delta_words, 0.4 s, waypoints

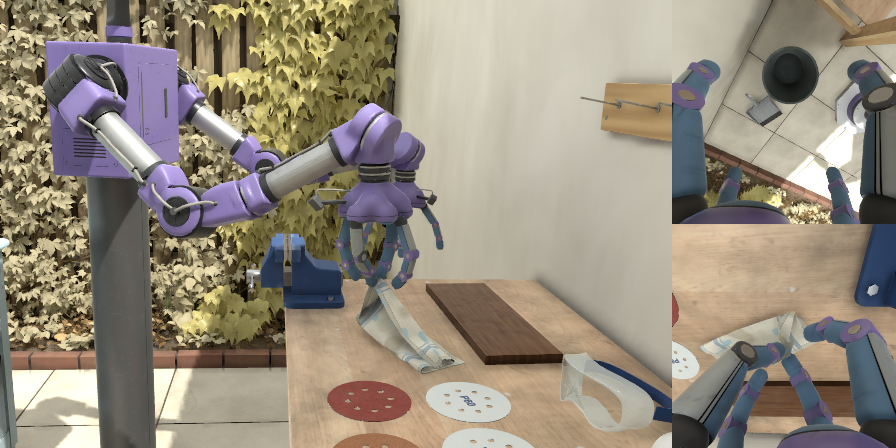R 87 361 1180, 6 100 -2, 64 -2 77, 1, tips 0 -11 180, 47 0 179, 1 9 178, -47 0 179. L 206 461 1845, 0 100 0, -10 0 -99, 195, tips 0 110 179, 110 0 179, 0 -110 179, -110 0 179. Camera 1354, 1 22 98, 100 -3 0

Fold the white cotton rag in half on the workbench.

R right 17 down 2 away 27 tipaway 1 cw 11 tipleft 1 close 1t500502499i500500500m500496497r500500500 L right 0
